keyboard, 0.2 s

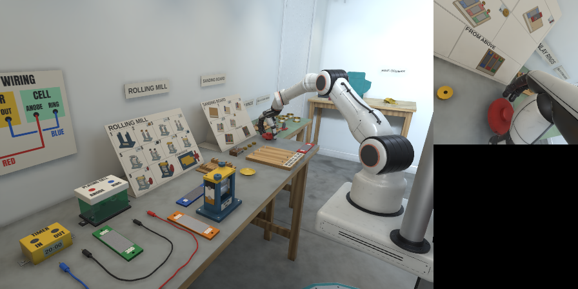R 330 489 1580, 20 97 13, -46 -2 89, 98, tips 21 7 176, 34 126 178, 9 126 178, -14 57 94, -30 55 85. Base. Camera 527, 0 33 94, 100 0 0

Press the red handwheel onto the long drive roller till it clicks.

> x12 thumb 0 7 0 index 0 -5 0 middle 0 -5 0
